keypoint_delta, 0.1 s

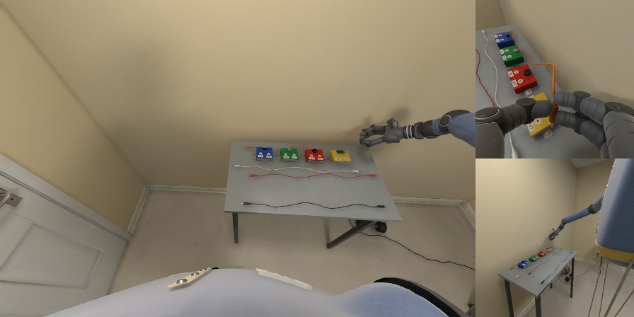R 652 735 693, -62 65 44, 58 0 81, 1, tips 0 -14 159, 15 8 160, -15 12 161. Base. Camera 901, -1 80 60, 100 1 0

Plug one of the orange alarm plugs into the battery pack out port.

R496511483501480531498479522t500514491i500491494m500486493 B500500500
